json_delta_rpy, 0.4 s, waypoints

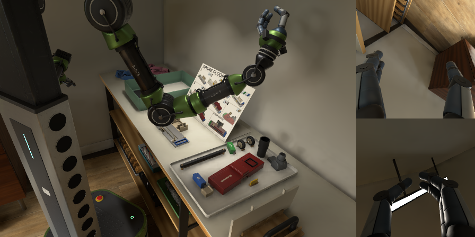R 440 -632 1405, 74 29 61, 19 78 -60, 14, tips 0 -16 146, 12 15 146, -12 15 146. L 282 427 893, 33 35 -88, -94 6 -33, 126, tips 0 75 145, 12 -74 147, -12 -74 147. Base. Camera -496 -797 1529, 74 41 -53, 50 -86 2

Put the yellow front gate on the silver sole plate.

{"right": {"position": {"x": -27.7, "y": -67.4, "z": -43.3}, "rotation": {"roll": 19.7, "pitch": 16.1, "yaw": -24.6}, "thumb": {"thumb_x": 0.0, "thumb_y": -0.2, "thumb_z": -0.8}, "index": {"index_x": 0.0, "index_y": 0.4, "index_z": -0.2}, "middle": {"middle_x": 0.0, "middle_y": 0.4, "middle_z": -0.2}}, "left": {"position": {"x": 0.1, "y": 0.0, "z": 0.0}, "rotation": {"roll": -0.1, "pitch": -0.1, "yaw": 0.0}}}
